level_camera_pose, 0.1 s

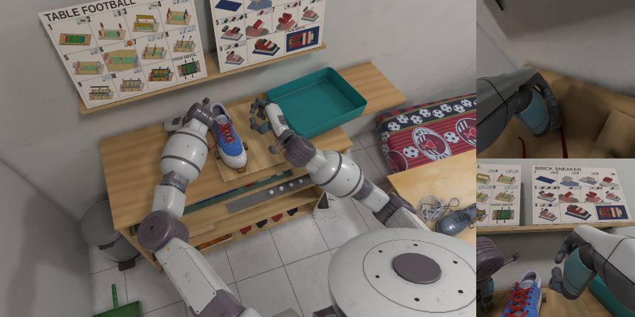R 50 866 756, -68 54 49, 8 -61 79, 1, tips 24 42 133, 27 74 135, 9 54 93. L -257 1045 800, -3 99 16, 98 6 -17, 0, tips 25 -49 134, 28 -65 136, 9 -56 78. Base. Camera 1826, 0 84 54, 100 0 0
R513717439432554549508439579001t500500500i500500500m500500500 L436761450497599516598506483000t500500500i500500500m500500500 B500500500

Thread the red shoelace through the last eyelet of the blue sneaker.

R513717439432554549508439579002 Lt500504499i499494499m500503510
